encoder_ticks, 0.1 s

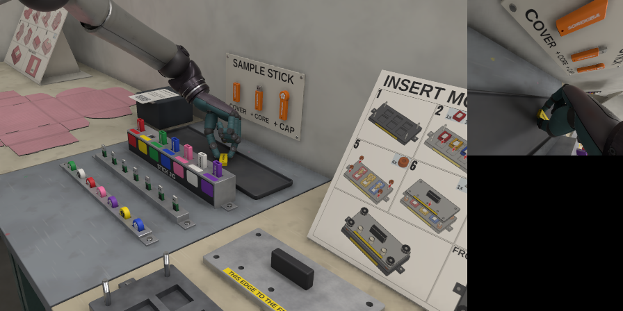R joints -12 83 4 39 123 -66 -111, 723 5 19, -30 -40 -87, 79 -62 1, 5, tips 15 33 125, 15 63 126, 6 43 74, -10 40 66, -21 39 60. Torso joints 737. Base. Camera 145 -735 447, 58 70 -42, 78 -63 1
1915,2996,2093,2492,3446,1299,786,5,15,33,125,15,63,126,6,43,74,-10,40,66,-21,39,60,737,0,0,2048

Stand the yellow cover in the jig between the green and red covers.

1916,2997,2095,2493,3448,1301,785,0,16,39,123,16,54,124,6,43,71,-10,40,63,-21,39,57,737,0,0,2048
